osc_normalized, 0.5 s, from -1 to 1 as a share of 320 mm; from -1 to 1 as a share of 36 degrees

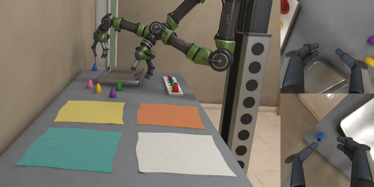R 717 -335 108, 0 1 -100, -82 58 1, 50, tips 0 -34 145, 12 33 146, -12 33 146. L 444 121 82, 0 -1 -100, 85 52 0, 44, tips 0 31 145, 12 -30 146, -12 -30 147. Base. Camera 490 1510 397, -3 -96 -28, -100 1 5

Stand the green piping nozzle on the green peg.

[0.001, -0.001, -0.001, 0.000, 0.000, 0.000, 0.20, 0.000, 0.000, 0.000, 0.000, 0.000, 0.000, 0.000, 0.000, 0.000, 0.265, -0.018, -0.022, 0.001, -0.002, -0.036, 0.31, 0.000, 0.000, 0.000, 0.000, 0.000, 0.000, 0.000, 0.000, 0.000, 0.000, 0.000, 0.000]
